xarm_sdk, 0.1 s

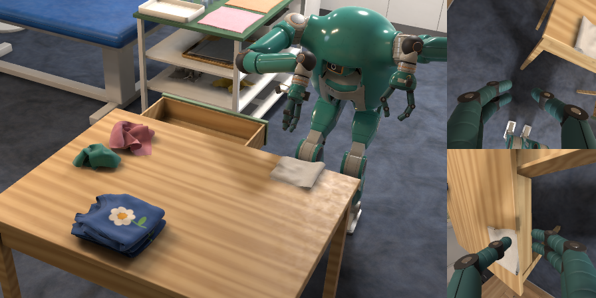R 657 -36 855, 59 0 -80, -80 0 -59, 30, tips 0 -24 145, 12 23 146, -12 24 146. L 510 292 920, 42 0 -91, 30 -94 14, 30, tips 0 24 145, 12 -23 147, -12 -23 147. Base. Camera 2437 580 1978, -75 -36 -55, -45 89 2
right.set_servo_cartesian([656.6, -36.1, 854.6, -143.6, 0.1, -89.7])
right.set_gripper_position(203)
right.move_thumb(0.0, -24.0, 145.0)
right.move_index(11.5, 23.0, 146.3)
right.move_middle(-11.5, 23.5, 146.1)
left.set_servo_cartesian([509.8, 292.4, 919.7, 171.3, -23.2, 21.3])
left.set_gripper_position(199)
left.move_thumb(0.0, 23.9, 145.3)
left.move_index(11.5, -22.8, 146.8)
left.move_middle(-11.5, -22.8, 146.6)
base.move(0.0, 0.0, 0.0)

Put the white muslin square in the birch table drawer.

right.set_servo_cartesian([673.7, -3.2, 847.1, -142.4, 0.1, -89.6])
right.set_gripper_position(180)
right.move_thumb(0.0, -23.7, 144.9)
right.move_index(11.5, 21.4, 146.1)
right.move_middle(-11.5, 23.2, 146.1)
left.set_servo_cartesian([509.9, 292.3, 919.4, 171.2, -23.1, 21.3])
left.set_gripper_position(201)
left.move_thumb(0.0, 24.6, 145.3)
left.move_index(11.5, -23.4, 146.7)
left.move_middle(-11.5, -22.9, 146.5)
